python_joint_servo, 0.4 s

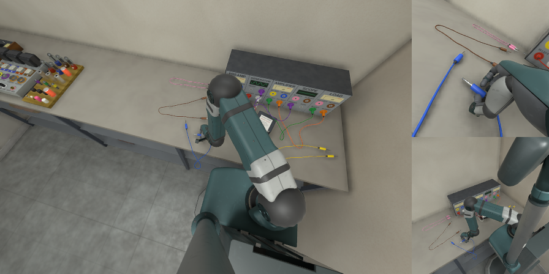R joints -41 68 118 -47 31, 391 332 854, -10 32 -94, 96 30 0, 12, tips 17 27 107, 17 66 108, 7 44 75. Torso joints 827. Base. Camera -2 189 1756, 40 11 -91, 26 -96 0
arm.servo_j([-0.722, 1.193, 2.052, -0.826, 0.538])
arm.gripper.move(0.012)
arm.move_thumb(0.017, 0.027, 0.107)
arm.move_index(0.017, 0.066, 0.108)
arm.move_middle(0.007, 0.044, 0.075)
torso.move(0.827)
base.move(0.000, 0.000, 0.000)

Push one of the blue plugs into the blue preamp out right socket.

arm.servo_j([-0.720, 1.215, 2.036, -0.833, 0.537])
arm.move_thumb(0.018, 0.027, 0.107)
arm.move_index(0.018, 0.066, 0.108)
